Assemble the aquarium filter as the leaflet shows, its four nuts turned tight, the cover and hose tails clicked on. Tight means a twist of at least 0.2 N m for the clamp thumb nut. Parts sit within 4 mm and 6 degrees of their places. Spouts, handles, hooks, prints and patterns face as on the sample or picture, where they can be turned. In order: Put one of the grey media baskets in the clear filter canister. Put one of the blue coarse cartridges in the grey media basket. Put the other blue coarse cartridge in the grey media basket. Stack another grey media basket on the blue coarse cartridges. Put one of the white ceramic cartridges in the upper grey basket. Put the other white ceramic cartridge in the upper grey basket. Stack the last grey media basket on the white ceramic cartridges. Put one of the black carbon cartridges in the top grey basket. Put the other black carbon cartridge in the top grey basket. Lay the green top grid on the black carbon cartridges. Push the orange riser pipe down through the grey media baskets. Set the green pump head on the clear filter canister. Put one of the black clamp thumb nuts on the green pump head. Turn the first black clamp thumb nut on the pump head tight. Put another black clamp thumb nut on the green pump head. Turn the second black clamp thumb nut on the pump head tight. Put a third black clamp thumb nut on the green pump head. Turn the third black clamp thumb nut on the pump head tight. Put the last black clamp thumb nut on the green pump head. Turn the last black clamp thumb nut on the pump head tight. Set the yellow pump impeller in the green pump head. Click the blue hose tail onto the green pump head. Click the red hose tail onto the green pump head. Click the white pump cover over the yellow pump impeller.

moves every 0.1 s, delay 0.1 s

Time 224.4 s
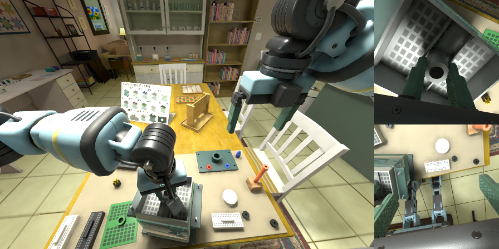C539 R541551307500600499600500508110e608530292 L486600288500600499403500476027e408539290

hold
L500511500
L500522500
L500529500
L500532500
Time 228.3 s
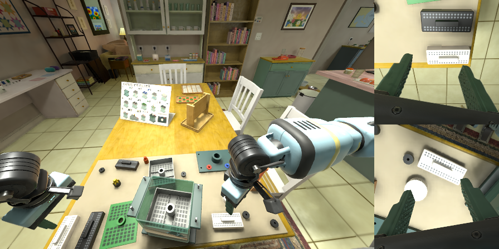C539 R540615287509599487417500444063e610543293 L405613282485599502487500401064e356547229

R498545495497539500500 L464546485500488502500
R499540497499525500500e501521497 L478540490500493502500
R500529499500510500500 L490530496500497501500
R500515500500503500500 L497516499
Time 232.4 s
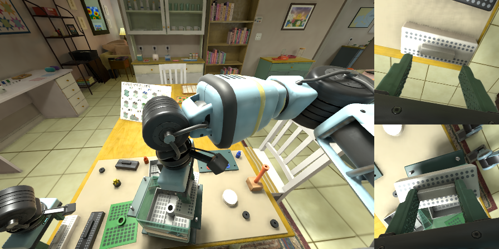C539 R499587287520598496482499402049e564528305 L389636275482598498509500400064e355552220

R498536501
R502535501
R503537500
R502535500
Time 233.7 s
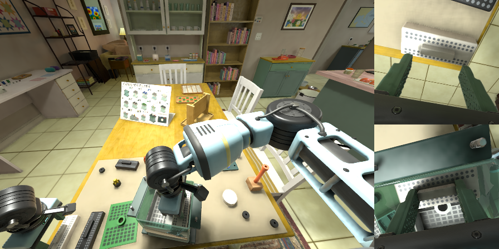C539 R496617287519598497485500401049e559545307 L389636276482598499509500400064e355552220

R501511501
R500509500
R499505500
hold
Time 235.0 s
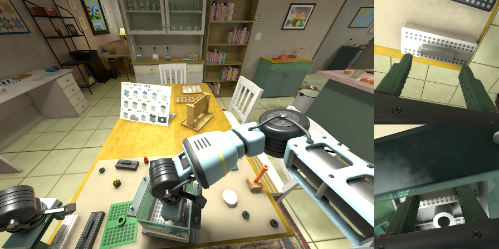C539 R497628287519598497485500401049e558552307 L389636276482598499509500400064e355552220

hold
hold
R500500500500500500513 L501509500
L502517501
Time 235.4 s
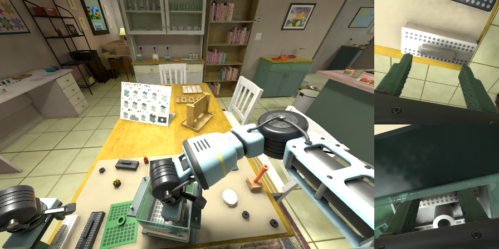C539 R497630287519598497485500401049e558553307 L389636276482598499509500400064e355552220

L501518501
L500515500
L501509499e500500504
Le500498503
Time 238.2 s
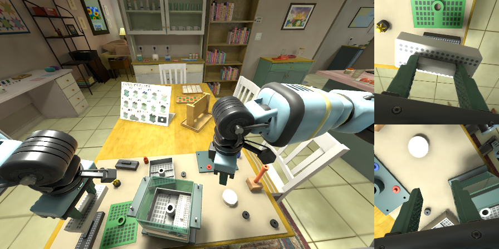C539 R532593301510599496463500407040e600534298 L433595283481598501494500400049e367538256

R562507525502513504500 L561477510500505499500e551481549
R562510525503513504500 L562481511500505499500e555482544
R561513524502513503500 L561487511500504500500e556485538
R559516524502512503500 L555497510500503500500
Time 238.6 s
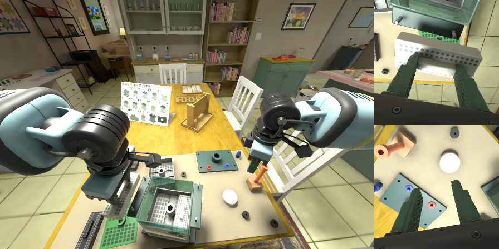C539 R559596312503600497445499416040e624539280 L460586287481598502487500401049e389529278

R553519522502509502500 L546509508
R538522515501505501500 L527522505
R521520509501502500500 L510530502
R508513504 L499535501
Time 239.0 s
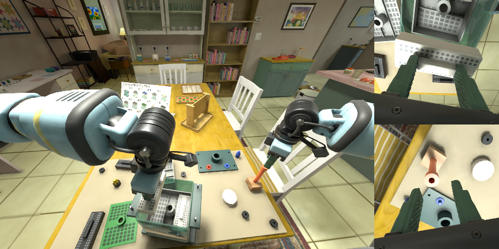C539 R579605320500600499436499423040e634544268 L476592290481598502485500401049e408530289

L497535500
L497534500
L498533500e500516502
L498529500
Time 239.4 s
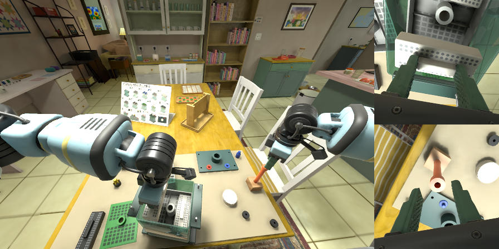C539 R580607320500600499436499423040e635545267 L476605290481598502485500401049e409539290

L499523500
L499512500
hold
L500499500
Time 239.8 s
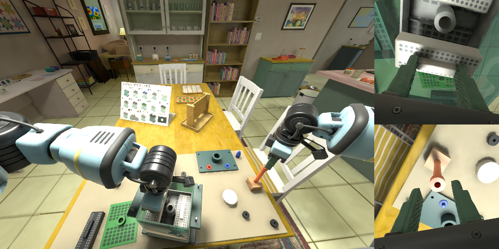C539 R580607320500600499436500423040e635545267 L475615290482598503485500401049e409544291

hold
L500500500
L500505500
L500510500
L500511500
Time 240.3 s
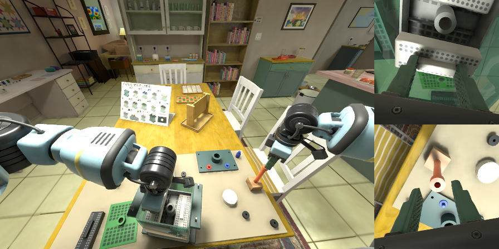C539 R580607320500600499436500423040e635545267 L475617290482598503485500401049e409544291

L500509500
L500505500
hold
hold
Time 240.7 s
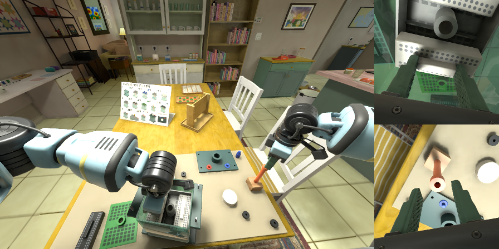C539 R580607320500600499436500423040e635545267 L475620290482598503485500401049e410547291

hold
L500507500500500501500
L500514500
L500515500
L500512500
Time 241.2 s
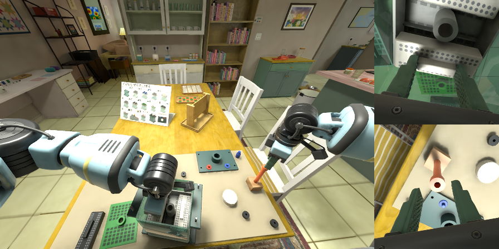C539 R580607320500600499436500423040e635545267 L475623290481598503485500401049e410549291

L500510500
L500509500
hold
L500501500
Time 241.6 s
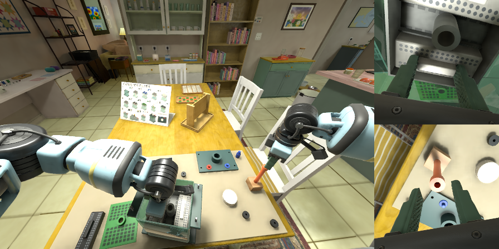C539 R580607320500600499436500423040e635545267 L475628290481598503485500401049e411552291

hold
hold
L500500500500499500513
hold
L500500500500500500500
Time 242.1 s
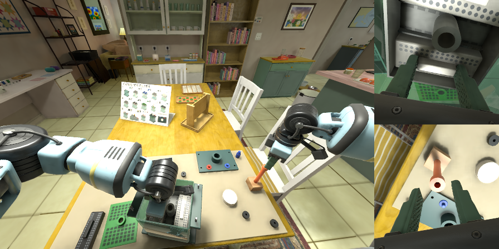C539 R580607320500600499436500423040e635545267 L475628290481598502486500401058e411552291

hold
hold
hold
L500491500
L500481500
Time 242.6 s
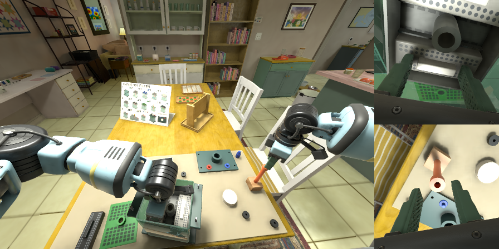C539 R580607320500600499436500423040e635545267 L475628290481598502486499401062e411552291

L500468500e497478500
Re499497500 L500456502500499500500e496471499
L499448508500495500500e493469496
L497447517500489499500e491471494
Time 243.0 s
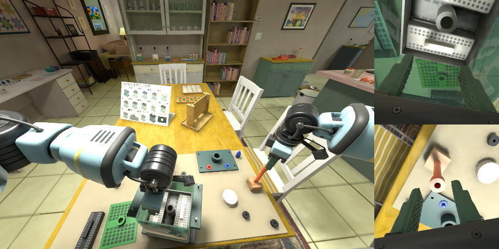C539 R580607320500600499436500423040e635545267 L475612291481598502487500401062e409544291

L495460531500475497500e490482494
L494476545500461495484e490493495
L493492552501455494500e493501497
L493504554503453494500e497507500
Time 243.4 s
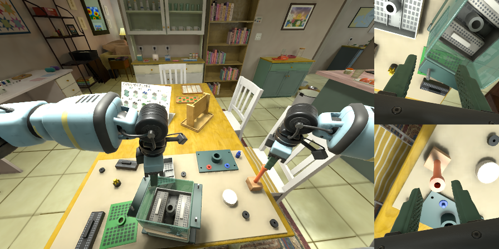C539 R580607320500600499436500423040e635544267 L473597307487599496531500405047e405536289

L493517551504453495500e501513502
L494529547505454496500e503518503
L495541539506456497500e504521503
L496552529505459498500
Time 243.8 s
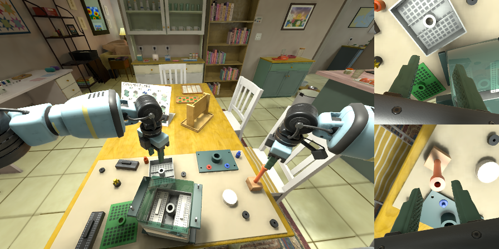C539 R580607320500600499436500423040e635544267 L471605328498600496585499447046e405540289

L498557517504473499500
L500558506503488500500
L500548500
L500532499
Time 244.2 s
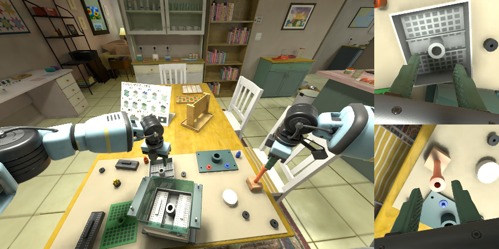C539 R580607320500600499436500423040e635544267 L470626334501600500598499478046e408553290

L500516500
hold
hold
hold
L500508500
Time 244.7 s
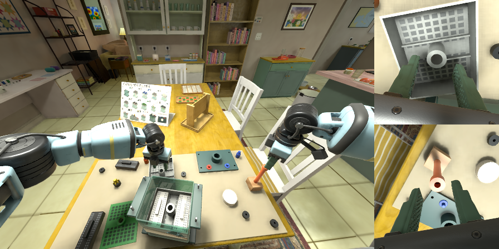C539 R580607320500600499436500423040e635544267 L470634334501600500598500478046e409557290

L500515500500499499500
L501517499
L500513500
L500513499
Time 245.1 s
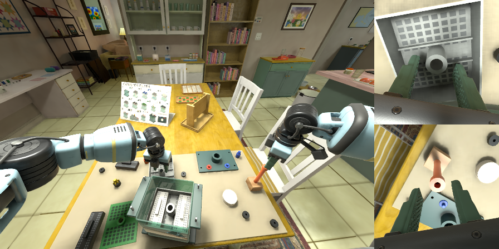C539 R580607320500600499436500423040e635544267 L470639334501600500598499479046e410560290

L500511500
L500506501
L500502500
hold
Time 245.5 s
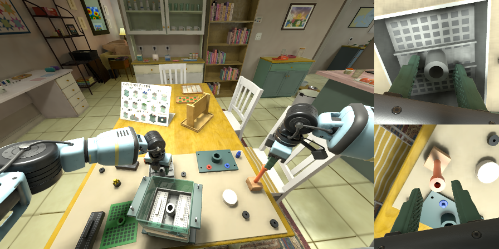C539 R580607320500600499436500423040e635544267 L470644334501600500598499479046e411563290

L500500500500500500460
L500500500500500500460
L500500500500500500460
L500500500500500500471
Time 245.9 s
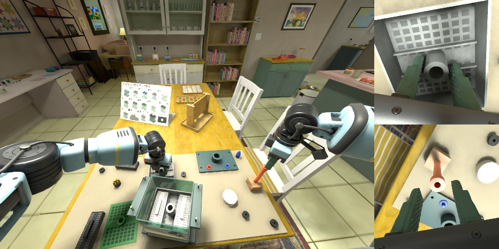C539 R580607320500600499436500423040e635544267 L470644334501600500598499479029e411563290

hold
hold
L500488500
L500473500
L500454501e493472502
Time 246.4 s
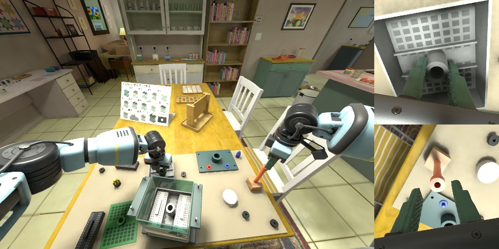C539 R580607320500600499436500423040e635544267 L470642334501600500598499479027e410562290

L501440501500501500500
L502431502500508500500
L503432502499517500500
L505435497499531500500
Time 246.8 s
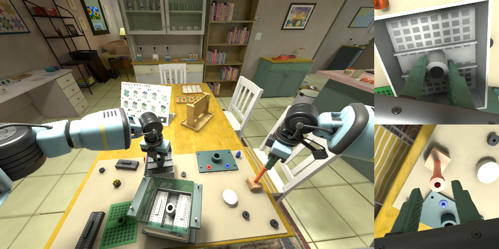C539 R580607320500600499436500423040e635544267 L470618334501600501597499474027e407548290

L508440489499543500500
L511448476500549500500
L514455465500551500500
L516468455500551500500e496481495
